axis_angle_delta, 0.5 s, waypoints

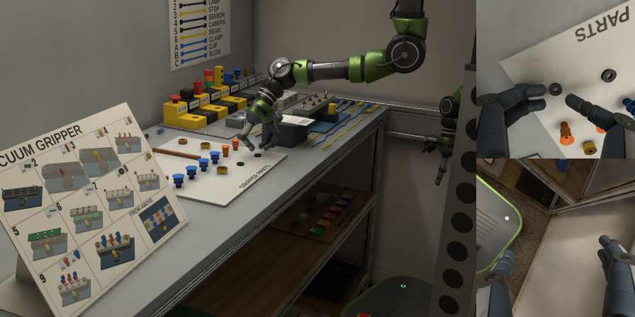R 147 -236 720, 44 -24 -87, 64 -60 49, 126, tips 0 -75 146, 12 74 147, -12 74 147. L 382 440 887, 1 6 -100, 19 98 7, 25, tips 0 22 129, 12 -21 130, -12 -20 130. Base. Camera -655 1587 1440, 65 -67 -35, -71 -70 1

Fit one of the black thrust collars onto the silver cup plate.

right position: 0.0 -0.1 0.0; rotation: 0.93 -0.33 0.13 0.2; thumb: 0.0 0.0 0.0
left position: 0.0 0.1 -1.5; gripper: 2.5; thumb: 0.0 0.0 0.1; index: 0.0 0.0 0.0; middle: 0.0 0.1 -0.1
base: 0.0 0.0 0.0
